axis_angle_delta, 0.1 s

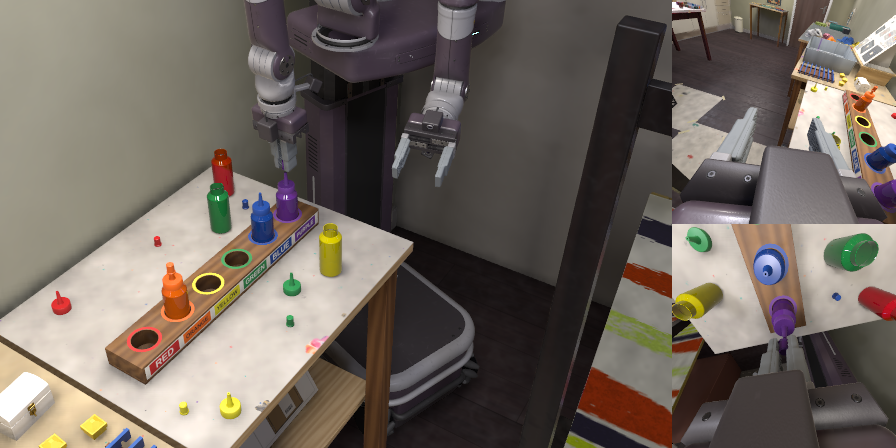R 117 -379 168, -3 10 -99, -96 -29 0, 12. L 346 -249 211, 51 -82 -27, -85 -53 0, 68. Base. Camera 1171 -1065 997, -62 48 -62, 61 79 0

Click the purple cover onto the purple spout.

right position: -0.2 0.1 -0.6; gripper: 0.0
left position: 0.0 0.0 0.0
base: 0.0 0.0 0.0
